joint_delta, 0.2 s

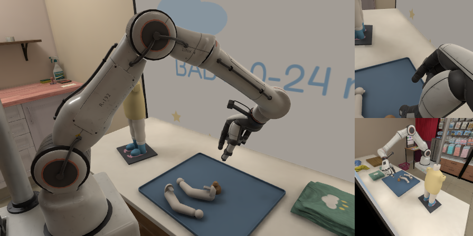R joints 15 35 91 20 83 -109, 599 21 155, -36 20 -91, 55 83 -3, 38, tips 21 26 177, 22 107 178, 9 62 105, -14 57 94, -30 56 85. Torso joints 567. Base. Camera 40 -557 618, 49 79 -37, 84 -55 -6

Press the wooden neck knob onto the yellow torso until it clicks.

R512572441448561404501t500500500i500500499m500500500r500500500l500501500 B500500500
